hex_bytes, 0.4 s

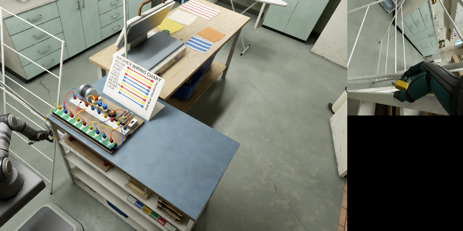R -692 1510 1072, 31 95 8, -21 -1 98, 33, tips 13 17 105, 18 62 106, 3 62 105. Base. Camera 2156, 9 73 68, 99 -12 0

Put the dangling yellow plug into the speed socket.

80180780F80080080096B800800800800800800800800800800800800
